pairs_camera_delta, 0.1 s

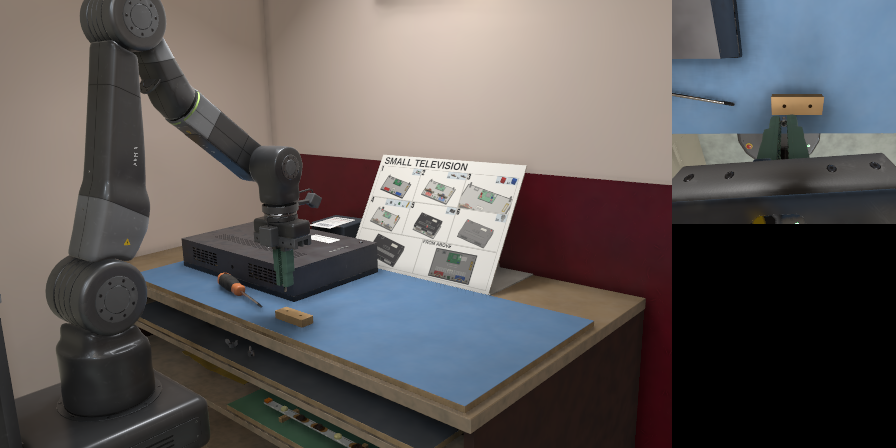R -100 108 1266, 5 97 22, 76 11 -64, 7. Base. Camera 482, -4 -97 -23

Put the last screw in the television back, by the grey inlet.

position x=-1 y=-19 z=-5 rotation rx=-0.1 ry=+0.0 rz=+0.1 grip=-7 | base forward=+0 left=+0 turn_left=+0.0
